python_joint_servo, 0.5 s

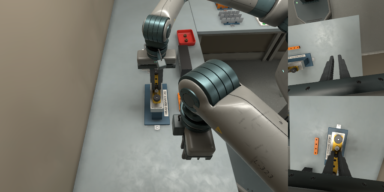R joints 107 16 -98 85 -74 88 -22, 635 -20 143, 1 0 -100, 100 0 1, 13. L joints 122 48 -102 102 113 -97 53, 564 286 240, 0 -1 -100, 0 100 -1, 16. Torso joints 551. Base. Camera 647 477 729, 5 -61 -79, -100 -1 -5
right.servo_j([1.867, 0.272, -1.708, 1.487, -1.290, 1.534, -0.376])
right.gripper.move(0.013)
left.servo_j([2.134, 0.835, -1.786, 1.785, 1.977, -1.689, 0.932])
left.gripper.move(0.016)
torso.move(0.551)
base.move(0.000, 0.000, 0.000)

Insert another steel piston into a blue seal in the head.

right.servo_j([1.873, 0.266, -1.704, 1.471, -1.277, 1.551, -0.385])
right.gripper.move(0.028)
left.servo_j([2.134, 0.836, -1.786, 1.786, 1.977, -1.689, 0.933])
